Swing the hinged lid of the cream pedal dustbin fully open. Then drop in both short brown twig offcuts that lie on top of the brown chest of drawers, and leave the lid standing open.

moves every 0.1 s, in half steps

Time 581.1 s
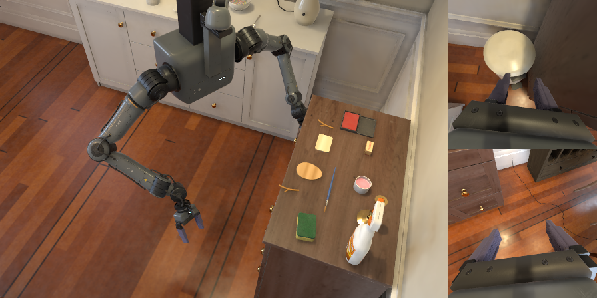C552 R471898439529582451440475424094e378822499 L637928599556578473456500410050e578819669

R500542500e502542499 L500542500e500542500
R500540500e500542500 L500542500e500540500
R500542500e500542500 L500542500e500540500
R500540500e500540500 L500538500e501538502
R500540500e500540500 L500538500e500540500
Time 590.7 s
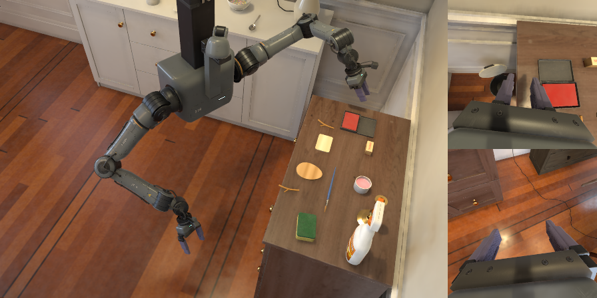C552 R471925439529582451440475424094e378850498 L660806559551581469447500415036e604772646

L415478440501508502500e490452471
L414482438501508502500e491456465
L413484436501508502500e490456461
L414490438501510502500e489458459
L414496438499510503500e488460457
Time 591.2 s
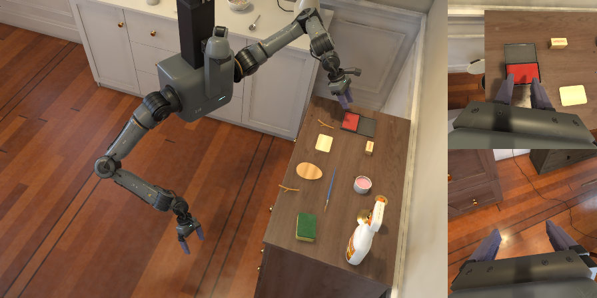C552 R471925439529582451440475424094e378851498 L636801542548581466441501419036e601759636

L424514446499508503500
L439538457501508502500
L457556469501508502500
L472562480499506503500
L486554490499504503500
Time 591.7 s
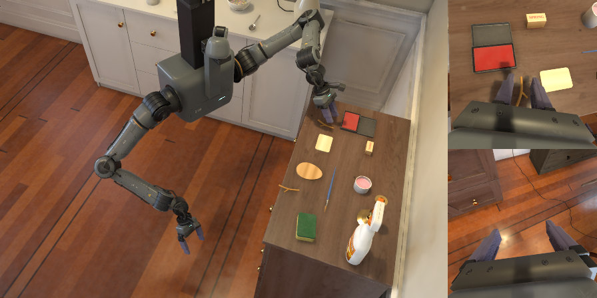C552 R471925439529582451440475424094e378851498 L620812531544582464436500423036e602757628

L492538496
L495520496500502500500
L499508498500502500500
hold
hold
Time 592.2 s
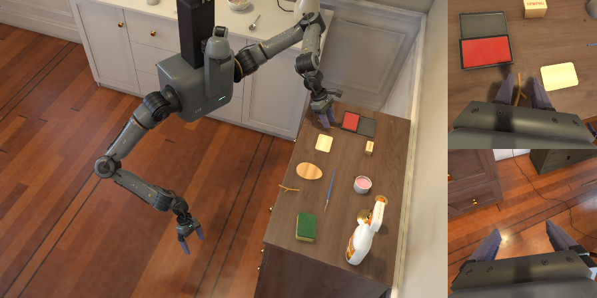C552 R471925439529582451440475424094e378851498 L619818530543582463434500424036e604759627

hold
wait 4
L503502501
L503506501
L502510499e498498501
L502510499
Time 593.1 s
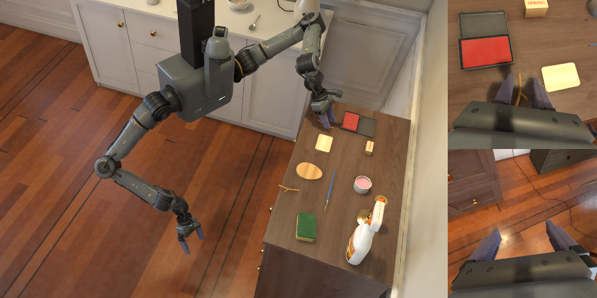C552 R471925439529582451440475424094e378851498 L620819531543582463435500424036e604759628

L500510500
L500510500
L500508500
L500508500
L500510500
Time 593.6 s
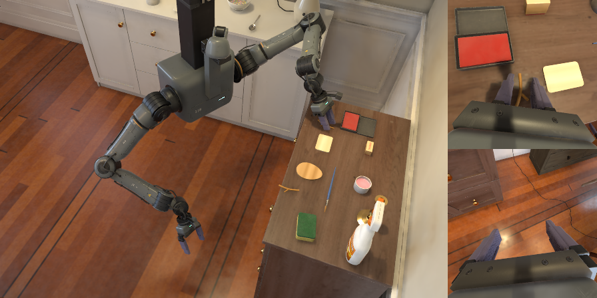C552 R471925439529582451440475424094e378851498 L620821530543582463434500424036e604760627

L500510500
L500500500
hold
hold
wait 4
L501498502
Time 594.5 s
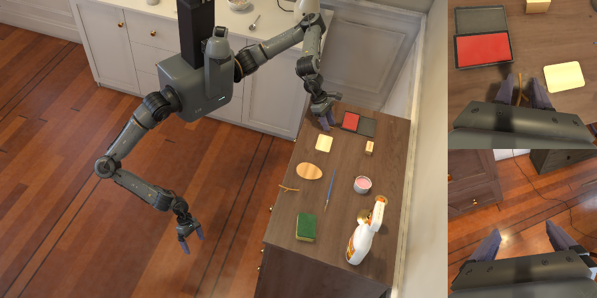C552 R471925439529582451440475424094e378851498 L620822530543582463434500424036e604760627

L501498502500500500464
hold
hold
hold
hold
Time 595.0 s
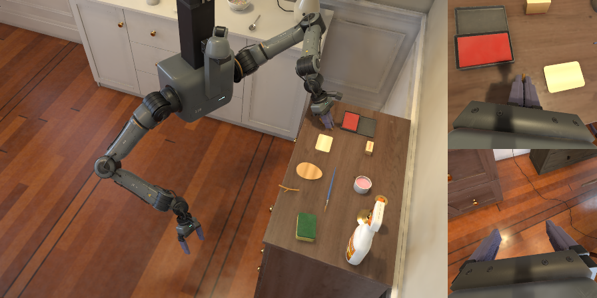C552 R471925439529582451440475424094e378851498 L620822531543582463434500424006e604760628

hold
L500498500
L501486502
L504472502
L505448504
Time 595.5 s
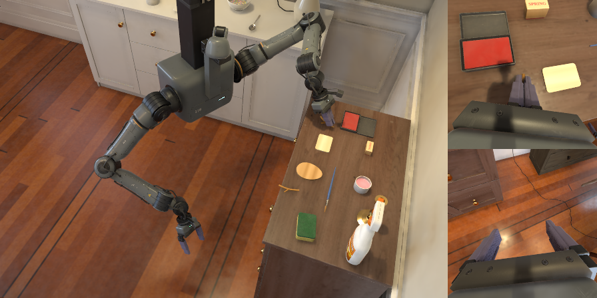C552 R471925439529582451440475424094e378851498 L621817531543582463434500424006e604759628

L508430504
L508434504
L506452505
L502474503e489486502
hold
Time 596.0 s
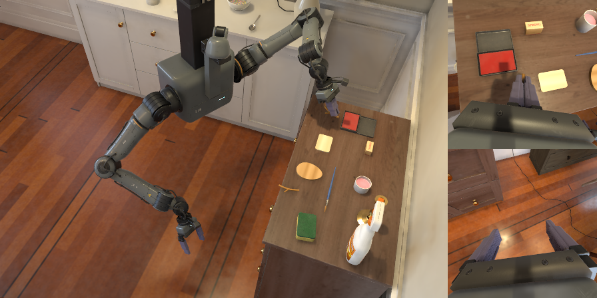C552 R471925439529582451440475424094e378851498 L622804532543582463434500424006e601755629

hold
hold
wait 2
L514502510
L533504523500498500500
L557504541
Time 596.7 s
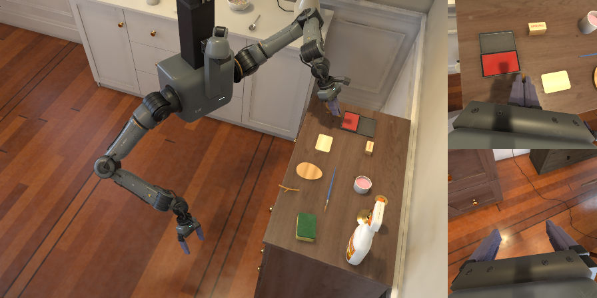C552 R471925439529582451440475424094e378851498 L625805535543583463435500424006e601757632

L577506556500496500500
L585508560500494500500e510540546
L586508562e506536540
L586508562500496500500e504538538
L585512563500494500500
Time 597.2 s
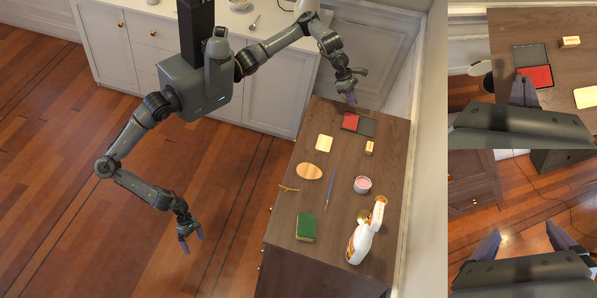C552 R471925439529582451440475423094e378851498 L648807551543583465438500422006e604768644

L584516561502494499500
L581526561502494499500e511548519
L576540557500494500500e512560521
L570554556500494500500
L558570552500494500500
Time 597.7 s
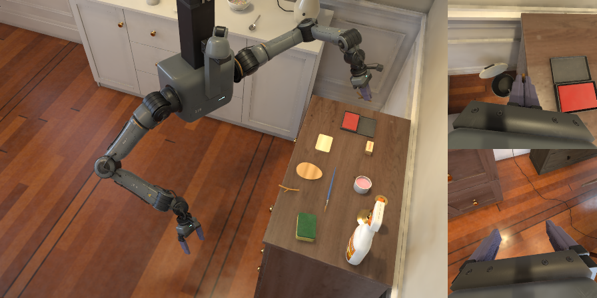C552 R471925439529582451440475424094e378851498 L670816568545583468442500419006e606782650

L546582546500494500500
L534592535502494499500
L524598527
L512602521500496500500
L502604518498496501500
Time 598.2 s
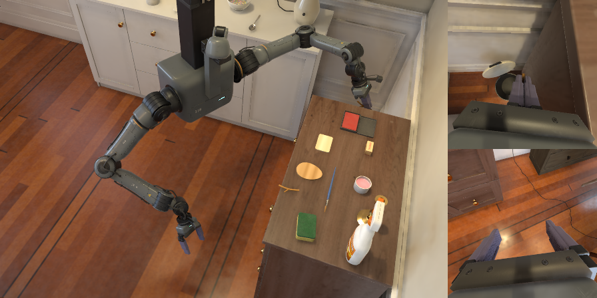C552 R471925439529582451440475424094e378851498 L679842577546584471446500416006e605796656

L500604514500496500500
L500604514500496500500
L499604513500496500500
L500604514500494500500
L499604516
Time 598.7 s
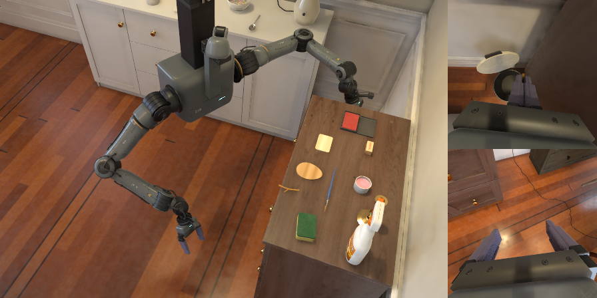C552 R471925439529582451440475424094e378851498 L679871581547584473450501414006e604803660

L500604514497496499500
L499602513497496499500
L499602513500496500500e510502479
Re500504500 L500604514500496500500e515512473
Re501502502 L501604512500496500500e516518467
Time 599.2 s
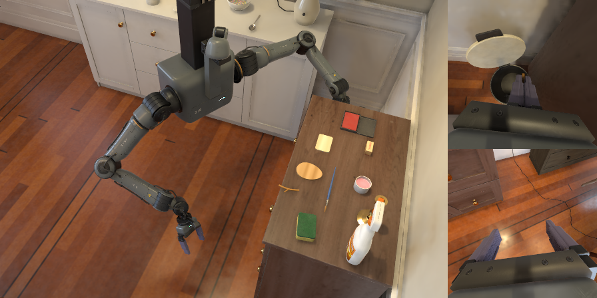C552 R471925439529582451440475424094e378851498 L679899585548584474453500412006e606805656

L499618516500496500500e520524455
L497626514500496500500e523534445
L496616512498496501500e520542445
L498606511500496500500
L499604513500496500500
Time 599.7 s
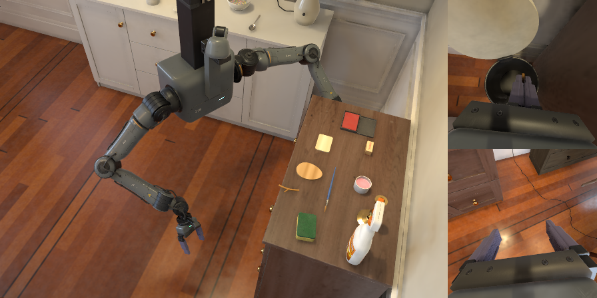C552 R471925439529582451440475424094e378851498 L679930589549584477457500410006e611814642

L501604512500496500500
L499602513500496500500
L497598509500496500500
L498584508500496500500
L501566504500496500530
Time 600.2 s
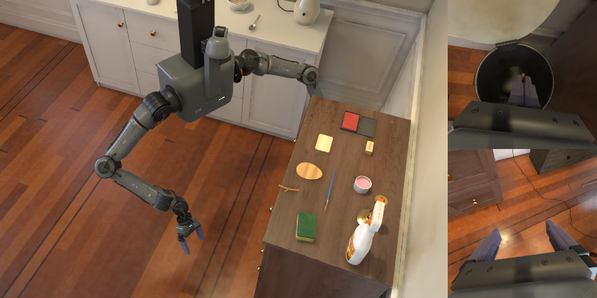C552 R471925439529582451440475424094e378851498 L679957593549585479460500408006e610833627

L499544503
L501526502
hold
L502502499
hold
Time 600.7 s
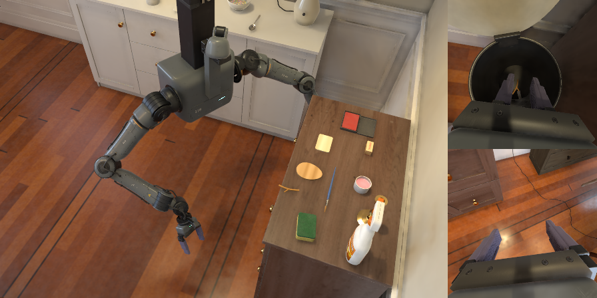C552 R471925439529582451440475424094e378851498 L679964594549585479461500408036e607841623

hold
hold
hold
Le498504508
Le494508516
Le492510520
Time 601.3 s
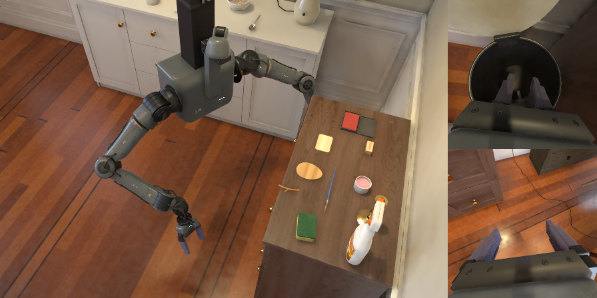C552 R471925439529582451440475424094e378851498 L679964594549585479461500408036e606842625

Le491510518
Le491512518
Le490512517
Le490512517
Le489512515
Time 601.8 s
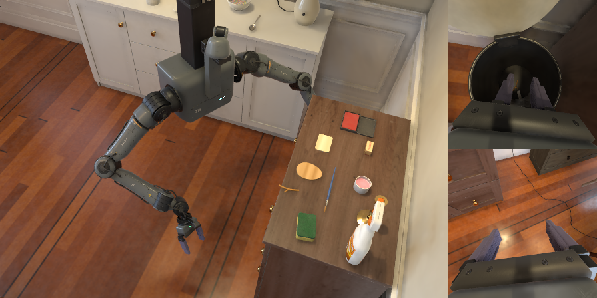C552 R471925439529582451440475424094e378851498 L679964594549585479461500408036e604845630

Le489514515
Le487514513
Le489514512
Le488514511
Le486516512
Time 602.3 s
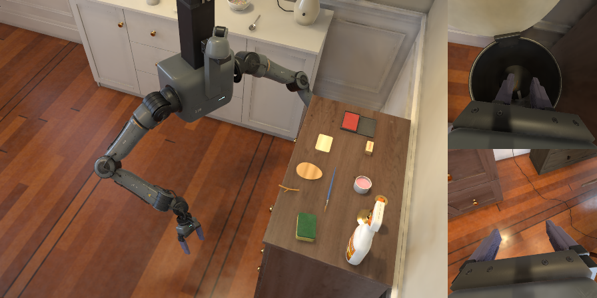C552 R471925439529582451440475424094e378851498 L679964594549585479461500408036e600849633

Le485518510
Le484518509
Le484518509
Le485518506
Le483518504
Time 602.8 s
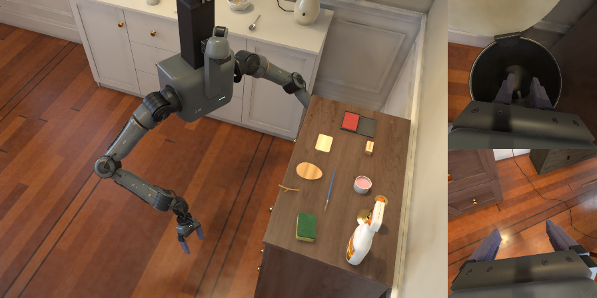C552 R471925439529582451440475424094e378851498 L679964594549585479461500408036e596853636

Le483520504
Le483520504
L500488500500498500500
L497468499
L498440501499494498500e501470555
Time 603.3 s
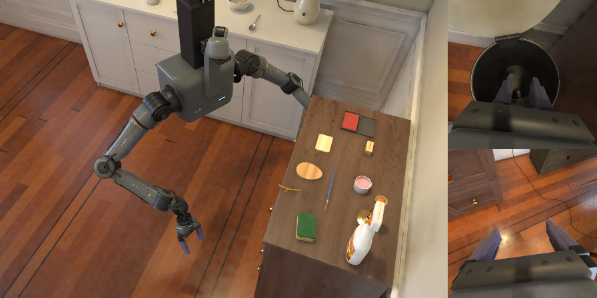C552 R471925438529582451440475424094e378851498 L678961594549585480462500407036e593855640

L497412502499490498500
L494398502499490498500
L494396499499490498500
L494396499500490500500
L494394499500490500500
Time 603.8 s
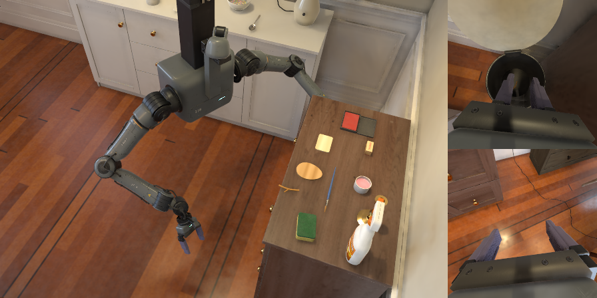C552 R471925439529582451440475423094e378851498 L677933594553583484471500404036e597838656

L494394499501490497500
L494394502501490497500
L494396502500490500500
L496396501500488500500
L496394501500488500500
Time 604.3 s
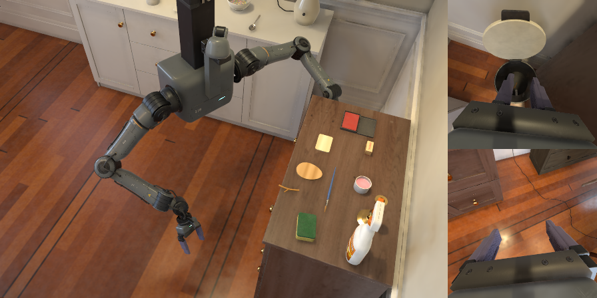C552 R471925439529582451440475423094e378851498 L675904594556582490480501402036e602813661

L494394502500488500500
L494394502500488500500
L495394503500488500500
L493394505500488500500
L493394505499490498500
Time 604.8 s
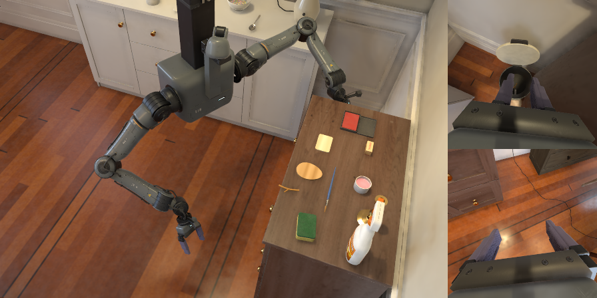C552 R471925439529582451440475424094e378851498 L673874594558581495491501400036e603783656

L495392503499490498500
L495392503500488500500
L495394503500488500500
L496392501500488500500
L494392502500490500500e473434485
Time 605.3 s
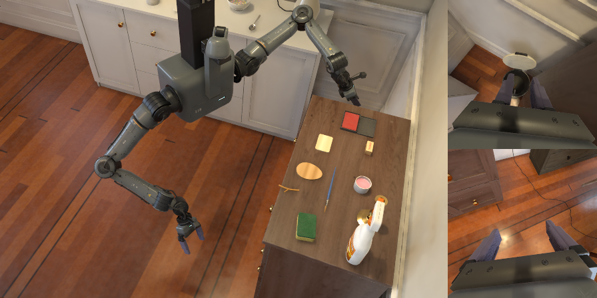C552 R471925439529582451440475424094e378851498 L671844594559580500500500400036e597767656

L494394502500492500500e467430484
L496394501499492498500e468440485
L494394499501492497500
L493400497502490499500e461434471
L493408497500488500500e458432463
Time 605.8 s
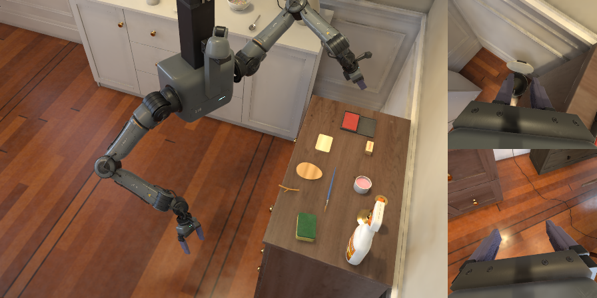C552 R471926439529582451440475423094e378851498 L669815594560580505508501400036e588749651

L494428495499490498500
L497454495499492498500
L499478498
L499492498
hold
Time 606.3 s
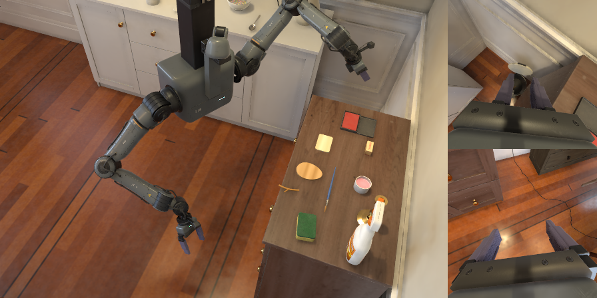C552 R471925439529582451440475424094e378851498 L668804593561579508514500401036e583743646

hold
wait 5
B500499499
B500493491
B501484479
B501474466
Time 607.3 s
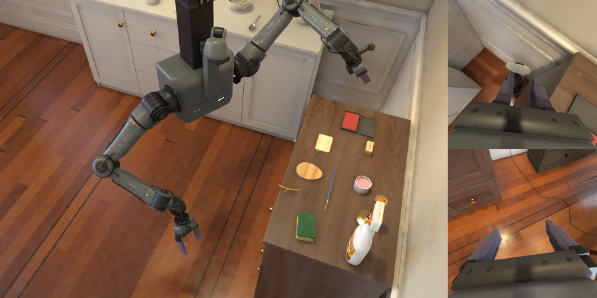C552 R466926438528582450438476425094e373851499 L667803586561579507511500401036e583743641

L491506494 B501464454
B501456445
B501451437
B500447431
B500444427
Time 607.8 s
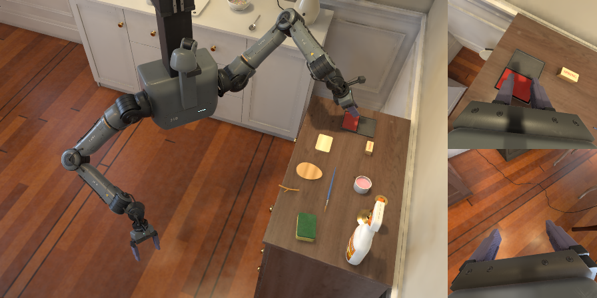C552 R412925429516582445423476441094e336851510 L641804529561579493489500401036e572743602

B500443426
B500444428
B500447431
B501452437
B501458445
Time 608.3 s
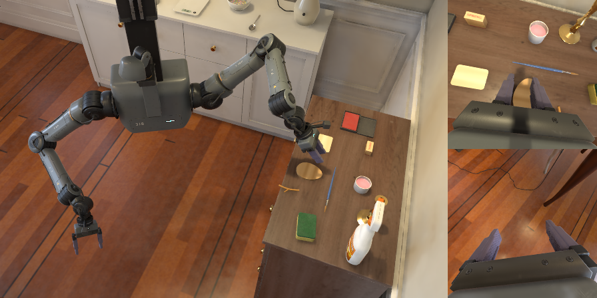C552 R346925436501582443410475463094e295851534 L593804471557579477463500407036e547743559

B501465456
B501475467
B500485479
B500494492
hold
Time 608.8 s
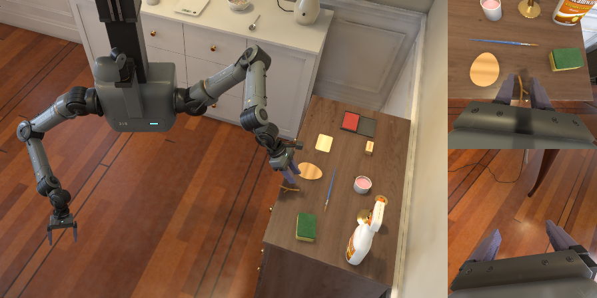C552 R320925444494582443407475474094e281851548 L570804451554579471453500412036e534743544

hold
hold
hold
hold
hold
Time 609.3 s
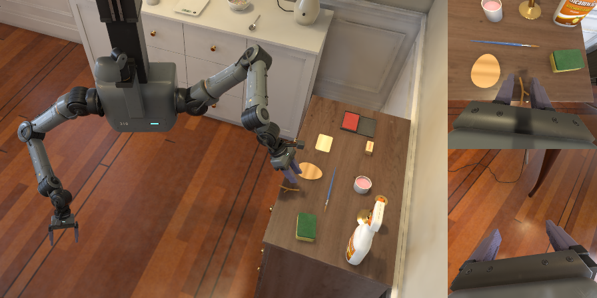C552 R321925444494582443407475474094e281851547 L571804452554579471453500412036e534743545

hold
hold
hold
L499510498
L499522496
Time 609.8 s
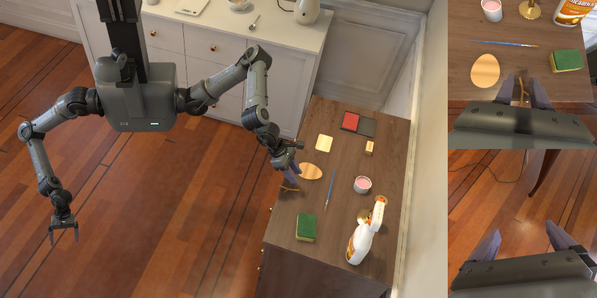C552 R321925444495582443407475474094e281851547 L571805451554579471453500412036e534743544

L502538492
L502548489
L500552490
L499548491
L499538496
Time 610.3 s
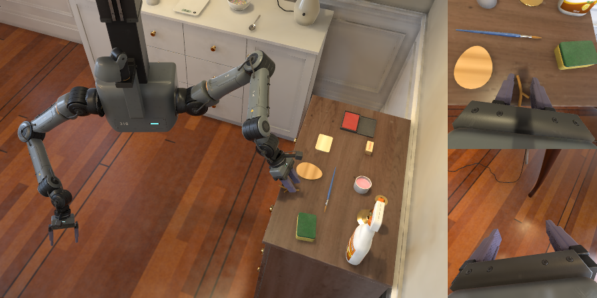C552 R321925444494582443407475474094e281851547 L571817449554579471453500412036e538747540

L501524497
L501516497
L500510500
hold
hold
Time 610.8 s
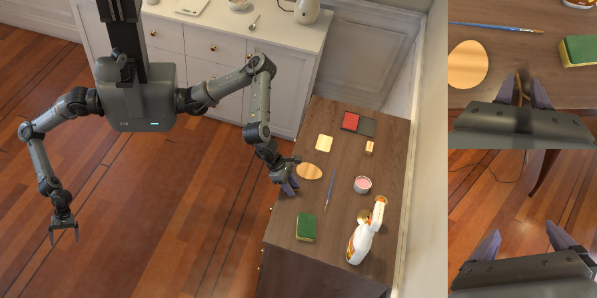C552 R321925444495582443407475474094e281851547 L571822448554579471453500412036e539748539

L500500500500500500464
hold
hold
hold
hold
hold
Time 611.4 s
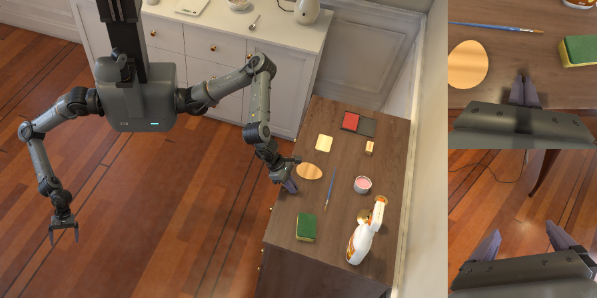C552 R321925444495582443407475474094e281851547 L571822448554579471453500412006e539748539

L500498500
L501486502
L502470503
L505448507
L506430508
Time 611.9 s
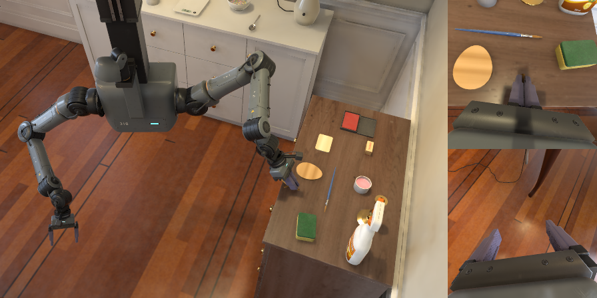C552 R321925444495582443407475474094e281851547 L571815449554579471453500412006e537746541

L506436508
L503452505
L501474502
hold
hold
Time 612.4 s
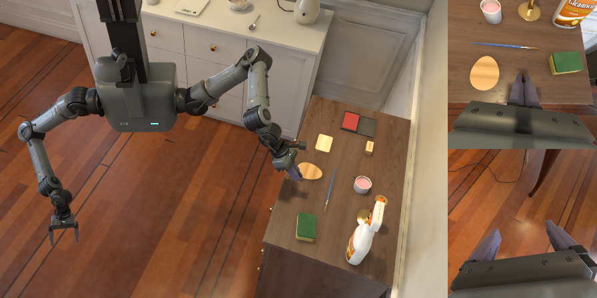C552 R321925444495582443407475474094e281851547 L572804450554579471453500412006e534743544

hold
B500501501
B500506507
B499515518
B497526532
B496536545
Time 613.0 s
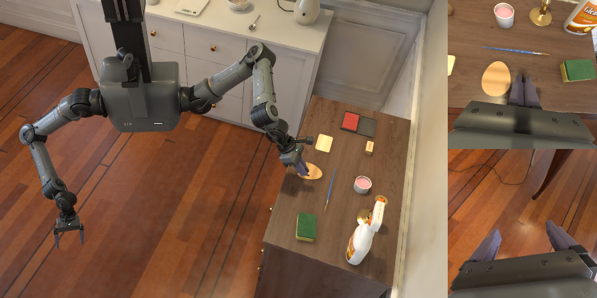C552 R332925439497582443408475469094e288851541 L583805460555579474458500409006e541743551

B495545555
B493552562
B492556568
B492558573
B492559574
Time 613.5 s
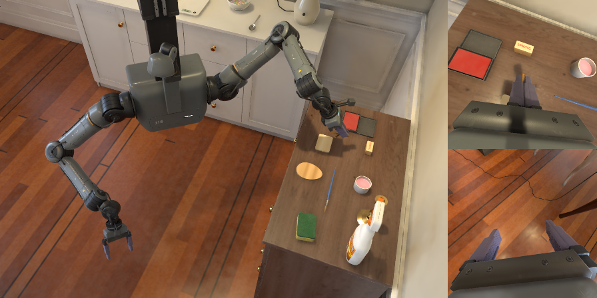C552 R394925429512582444419475447094e325851517 L632804511560579488481499402006e568743589

B492558571
B492555567
B493549561
B495542553
B496534542
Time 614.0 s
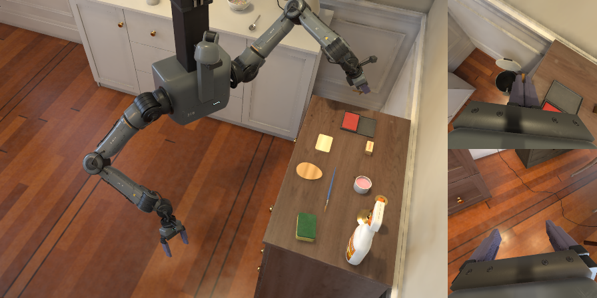C552 R456926436525582449434475429094e367851502 L666804573561579503506500400006e585743632

B497525530
B499514518
hold
hold
hold
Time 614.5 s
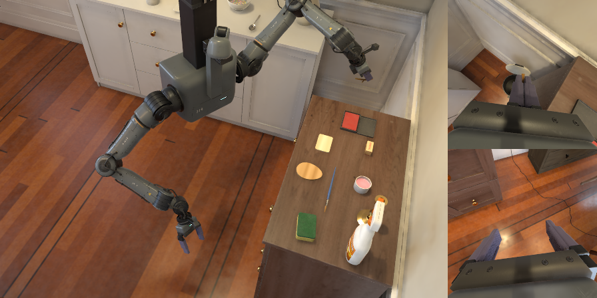C552 R470925439528582450439475425094e378851500 L672804589561579507512500401006e587743643

hold
L503498505
hold
hold
hold
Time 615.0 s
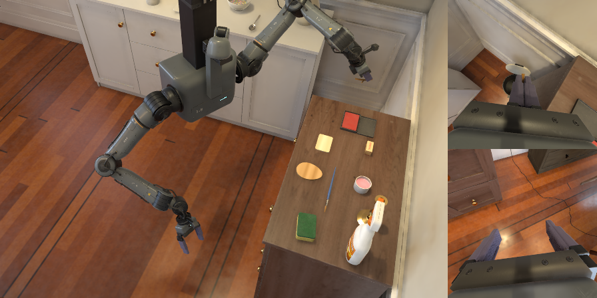C552 R470925439528582450439475425094e378851500 L672804589561579507512500401006e587743643

L496516508500504500500
L492534517501508502500
L492560517501512502500
L494586516499514503500
L498600511499512503500
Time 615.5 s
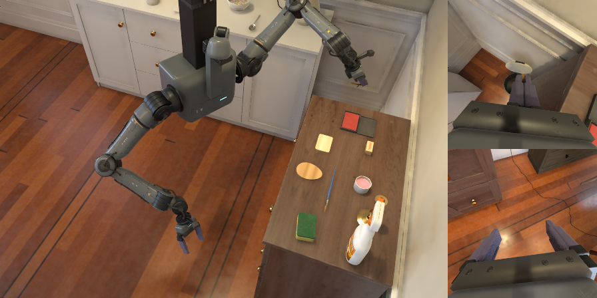C552 R470925439528582450439475425094e378851500 L670817593560580502504500400006e589750652

L502602506500510500500
L502602503500508500500
L504600502501508502500
L506600501501510502500
L507602500498510501500
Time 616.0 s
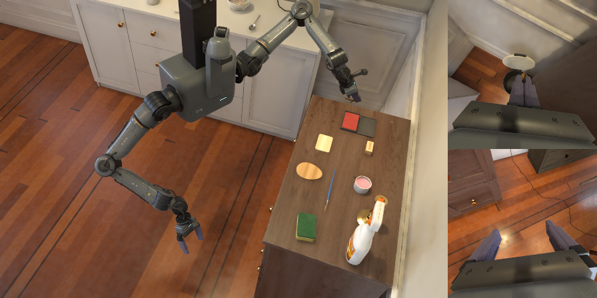C552 R470925439528582450439475425094e378851500 L671846594559581498495501400006e597764656

L506602501498510501500
L506602501501512502500
L506600498501512502500
L506600498498512501500
L504602499498512501500
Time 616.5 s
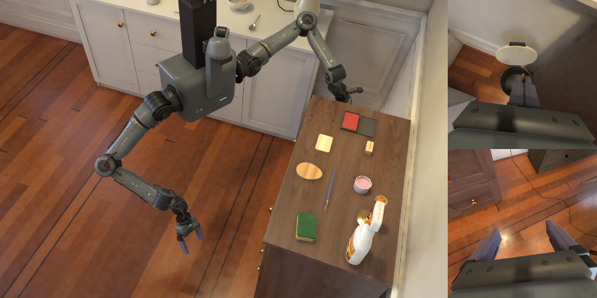C552 R470925439528582450439475425094e378851500 L673874593557582491484500401006e603779657

L506602501500512500500
L507600500501510502500
L507600500501510502500
L507602500500512500500
L506602498498512501500
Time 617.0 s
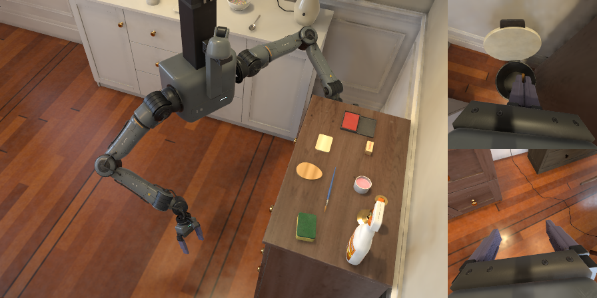C552 R470925439528582450439475425094e378851500 L675903593555583486474501404006e607801658

L504600499499512503500
L504600499500512500500
L507600500500512500500
L507600500500512500500
L506600498500510500500
